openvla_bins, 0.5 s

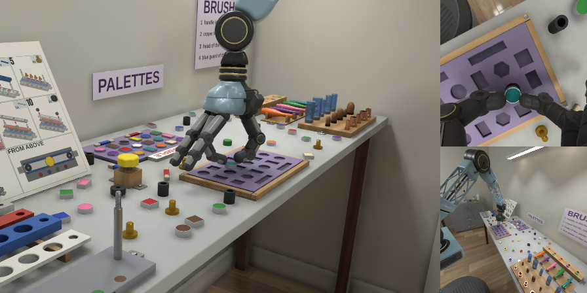R 21 34 1093, -3 99 12, -87 4 -50, 18, tips 0 -23 157, 30 116 164, 0 19 160, -30 116 164. Camera 375, 6 -96 -29

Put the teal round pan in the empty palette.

128 132 128 128 128 128 27 128 128 128 128 128 128 128 128 128 128 128 128
